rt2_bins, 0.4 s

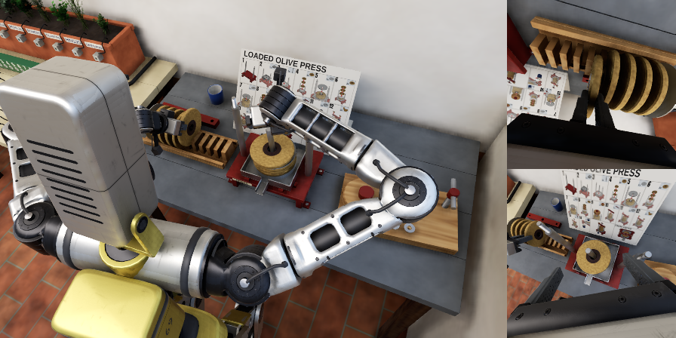R 461 -170 342, 54 20 -82, 35 -94 0, 110. L 563 186 151, 63 -11 -76, 18 98 0, 14. Base. Camera -142 -334 999, 55 22 -81, 25 -96 -9

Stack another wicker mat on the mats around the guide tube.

0 128 128 128 128 128 128 0 132 114 190 98 130 132 255 128 128 128
